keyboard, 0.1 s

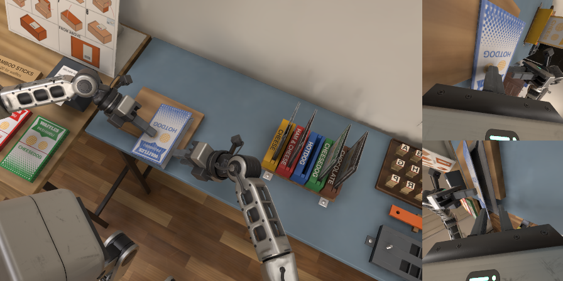R -80 848 335, -72 58 37, 52 81 -27, 25. L -167 858 413, 70 61 -36, 55 -79 -28, 0. Base. Camera 906, 0 91 41, 100 0 0

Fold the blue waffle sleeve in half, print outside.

R> a5 f2 s8 i2 j3 z12 L> f9
